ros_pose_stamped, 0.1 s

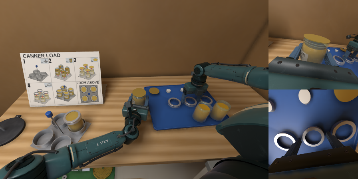R 409 -572 25, -1 -1 -100, -33 -94 2, 86. L 493 -271 112, 76 -65 0, -65 -76 0, 67. Base. Head -27 40. Camera 105 -39 546, 68 -35 -65, -46 -89 0
right_pose: {position: {x: 0.4093, y: -0.5718, z: 0.0251}, orientation: {x: 0.986, y: -0.168, z: -0.006, w: 0.007}}
right_gripper: {position: 0.0862}
left_pose: {position: {x: 0.4927, y: -0.2708, z: 0.1125}, orientation: {x: 0.662, y: -0.245, z: 0.665, w: 0.245}}
left_gripper: {position: 0.0667}
base: {forward: 0.0000, left: 0.0000, turn_left: 0.000}
head: {pan: -0.478, tilt: 0.704}

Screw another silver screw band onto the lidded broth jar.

right_pose: {position: {x: 0.4089, y: -0.5719, z: 0.0170}, orientation: {x: 0.985, y: -0.170, z: -0.006, w: 0.006}}
left_pose: {position: {x: 0.4924, y: -0.2707, z: 0.1131}, orientation: {x: 0.662, y: -0.245, z: 0.665, w: 0.245}}
left_gripper: {position: 0.0567}
base: {forward: -0.0001, left: 0.0001, turn_left: 0.000}
head: {pan: -0.476, tilt: 0.704}
